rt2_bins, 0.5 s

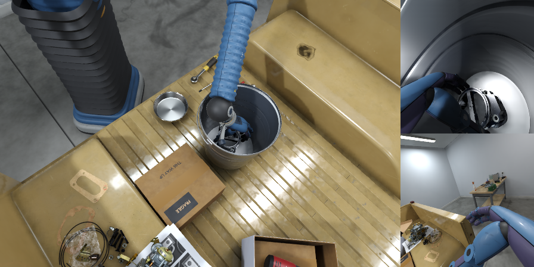R 586 -52 535, 40 76 -51, 89 -46 1, 116, tips 15 -27 139, 23 111 142, 6 111 142, -11 111 137. L 586 786 56, 4 -15 -99, 23 -96 15, 102, tips 14 15 142, 23 -101 143, 6 -103 142, -10 -102 138. Camera 1036 640 1016, -43 2 -90, -6 100 6

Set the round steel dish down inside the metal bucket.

0 128 128 128 128 128 128 0 128 128 128 128 128 128 128 128 128 128 128 128 128 128 140 128 128 128 20 128 129 128 128 127 128 128 129 129 128 128 128
